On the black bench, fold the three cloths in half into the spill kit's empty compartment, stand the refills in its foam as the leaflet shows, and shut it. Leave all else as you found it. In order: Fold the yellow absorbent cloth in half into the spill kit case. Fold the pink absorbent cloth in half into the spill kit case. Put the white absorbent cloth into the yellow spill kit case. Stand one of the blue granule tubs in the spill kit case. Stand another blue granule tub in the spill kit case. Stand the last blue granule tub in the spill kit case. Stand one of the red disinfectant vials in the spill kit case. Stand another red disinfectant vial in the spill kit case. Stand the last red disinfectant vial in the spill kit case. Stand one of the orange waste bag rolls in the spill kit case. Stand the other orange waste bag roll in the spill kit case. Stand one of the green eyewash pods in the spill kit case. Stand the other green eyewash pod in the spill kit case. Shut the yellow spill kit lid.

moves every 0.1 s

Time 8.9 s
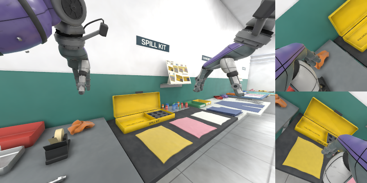C507 R561511325500600500461500592096t515488623i521606624m504606625r487607622e611507259 L452510329500600500540500408096t515512623i521394624m504394625r487393622e425503255 E478507

hold
E499510
E497535
E495569
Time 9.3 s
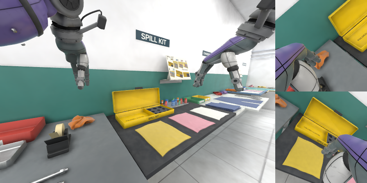C512 R560509325500600500460500592096t515488623i521606624m504606625r487607622e611506260 L451509328500600500540500408096t515512623i521394624m504394625r487393622e425502254 E477511

E493597
E492610
E493601
E495574
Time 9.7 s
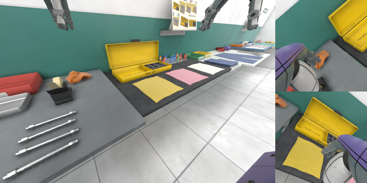C537 R557498327500600500457500590096t515488623i521606624m504606625r487607622e610495263 L448498327500600500543500410096t515512623i521394624m504394625r487393622e424491252 E475536

hold
hold
hold
hold
hold
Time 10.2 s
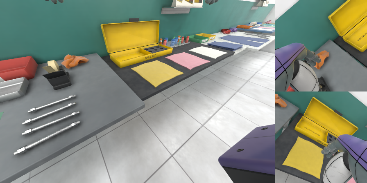C542 R556496328500600500457500590096t515488623i521606624m504606625r487607622e610493265 L447496327500600500544500410096t515512623i521394624m504394625r487393622e424489252 E475542

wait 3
B501497501
B502494501
B504491502
B505489502
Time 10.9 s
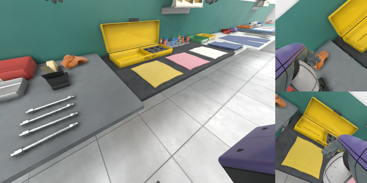C542 R556496328500600500457500590096t515488623i521606624m504606625r487607622e610493265 L447496327500600500544500410096t515512623i521394624m504394625r487393622e423489252 E475542

B506486503
B508483503
B509480504
B510478505
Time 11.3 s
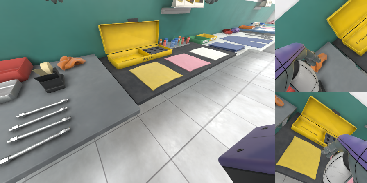C542 R556496328500600500457500590096t515488623i521606624m504606625r487607622e610493265 L447496327500600500544500410096t515512623i521394624m504394625r487393622e423489252 E475542

B510476505
B511474505
B513471506
B514469507
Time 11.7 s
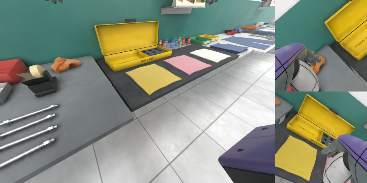C542 R556496328500600500457500590096t515488623i521606624m504606625r487607622e610493265 L447496327500600500544500410096t515512623i521394624m504394625r487393622e424489253 E475542

B515467507
B515466507
B515464507
B516463508
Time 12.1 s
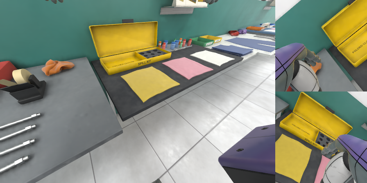C542 R556496328500600500457500590096t515488623i521606624m504606625r487607622e610493265 L447496327500600500544500410096t515512623i521394624m504394625r487393622e424489253 E475542

B517462508
B517461508
B518460508
B518460508
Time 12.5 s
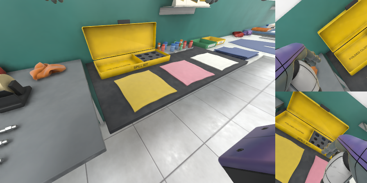C542 R556496328500600500457500590096t515488623i521606624m504606625r487607622e611493267 L447496327500600500544500410096t515512623i521394624m504394625r487393622e425489254 E475542

B518460508
B518460508
B517461508
B517461508
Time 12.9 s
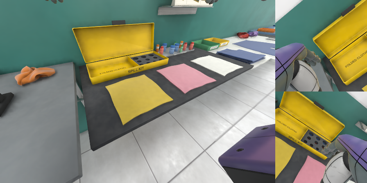C543 R556496328500600500457500590096t515488623i521606624m504606625r487607622e611493267 L447496327500600500544500410096t515512623i521394624m504394625r487393622e425489254 E475542

B517461508
B517462508
B516464508
B515465508
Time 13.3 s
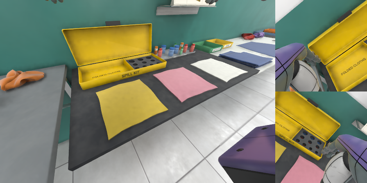C543 R556496328500600500457500590096t515488623i521606624m504606625r487607622e609493265 L447496327500600500544500410096t515512623i521394624m504394625r487393622e423489252 E475542

B515466507
B515467506
B514469506
B512471506
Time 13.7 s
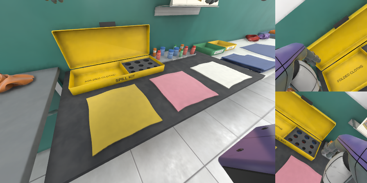C542 R556496328500600500457500590096t515488623i521606624m504606625r487607622e611493266 L447496327500600500544500410096t515512623i521394624m504394625r487393622e424489253 E475542

B511474506
B510476505
B510478504
B509481504
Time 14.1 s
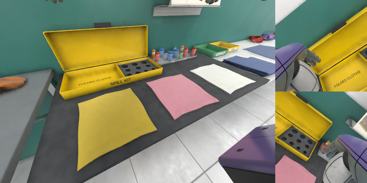C542 R556496328500600500457500590096t515488623i521606624m504606625r487607622e610493266 L447496327500600500544500410096t515512623i521394624m504394625r487393622e424489253 E475542

B507484504
B506486503
B504489502
B503492501
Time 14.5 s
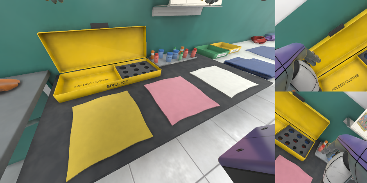C543 R556496328500600500457500590096t515488623i521606624m504606625r487607622e610493265 L447496327500600500544500410096t515512623i521394624m504394625r487393622e423489252 E475542

B502495501
hold
hold
hold
